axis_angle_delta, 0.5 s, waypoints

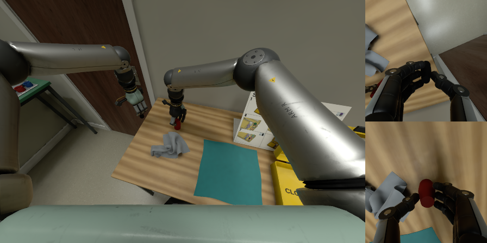R 583 35 66, 0 1 -100, 86 -51 -1, 30, tips 0 -22 144, 23 22 146, 0 25 146, -23 22 146. L 614 251 130, 0 0 -100, 71 71 0, 17, tips 0 17 145, 23 -11 145, 0 -17 147, -23 -11 145. Base. Head 0 52. Camera 132 2 649, 61 0 -79, 0 -100 0

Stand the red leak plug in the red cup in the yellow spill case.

right position: 0.0 0.0 0.9; gripper: 1.5; thumb: 0.0 0.6 -0.1; index: 0.0 -0.4 0.0; middle: 0.0 -0.9 -0.2; ring: 0.0 -0.4 0.0
left position: -0.8 -0.2 0.3; rotation: -0.04 0.05 -1.00 1.5; gripper: 0.3; thumb: 0.0 -0.7 -0.3; index: 0.0 0.1 0.0; middle: 0.0 0.9 -0.3; ring: 0.0 0.0 0.0
base: 0.0 0.0 0.0
